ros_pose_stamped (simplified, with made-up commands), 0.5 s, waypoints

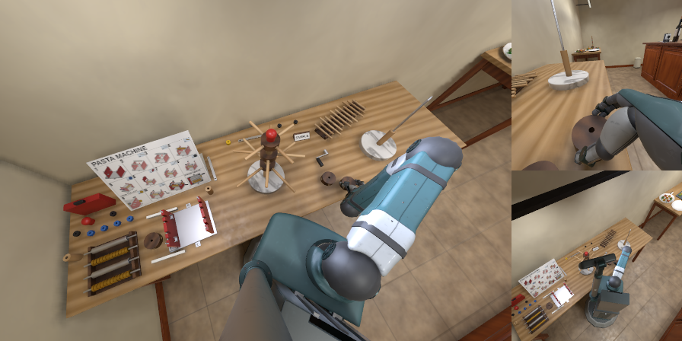R 517 -92 871, 60 36 -71, 51 -86 0, 66, tips 15 2 125, 24 82 125, 6 86 125. Base. Camera -5 200 1737, 38 19 -90, 45 -89 0
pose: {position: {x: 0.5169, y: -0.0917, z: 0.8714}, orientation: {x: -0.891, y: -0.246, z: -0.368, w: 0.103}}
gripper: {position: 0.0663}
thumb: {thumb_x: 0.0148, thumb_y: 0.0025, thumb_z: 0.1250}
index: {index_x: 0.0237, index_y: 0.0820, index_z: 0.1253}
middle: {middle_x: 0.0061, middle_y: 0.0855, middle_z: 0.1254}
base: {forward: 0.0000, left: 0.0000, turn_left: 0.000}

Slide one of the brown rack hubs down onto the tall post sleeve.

pose: {position: {x: 0.5715, y: -0.1078, z: 0.9604}, orientation: {x: -0.891, y: -0.245, z: -0.368, w: 0.102}}
gripper: {position: 0.0282}
thumb: {thumb_x: 0.0154, thumb_y: 0.0238, thumb_z: 0.1234}
index: {index_x: 0.0231, index_y: 0.0678, index_z: 0.1240}
middle: {middle_x: 0.0061, middle_y: 0.0725, middle_z: 0.1243}
